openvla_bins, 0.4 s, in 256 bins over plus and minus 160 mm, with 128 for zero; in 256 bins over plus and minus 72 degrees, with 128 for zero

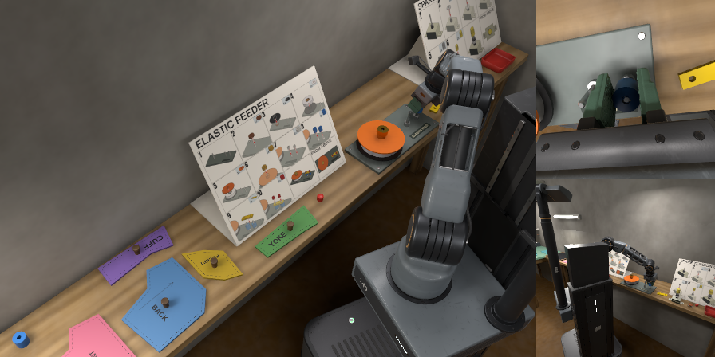R 456 -226 1583, -24 43 87, 72 -52 46, 27. Base. Camera 1906, 0 -66 -75

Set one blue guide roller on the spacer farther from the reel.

128 137 138 128 128 128 0 128 128 128
